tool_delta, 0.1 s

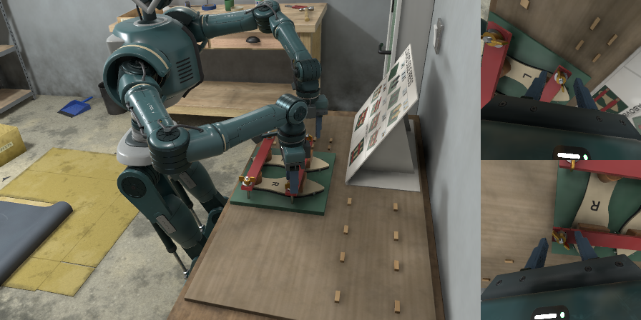R 84 634 893, -1 100 0, -6 0 100, 53. L 159 635 1141, 0 100 -1, 100 0 6, 53. Base. Camera 730, -4 53 85, 100 8 0

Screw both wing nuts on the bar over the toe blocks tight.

R500500501500500500460 L500500500500500500460 B500500500
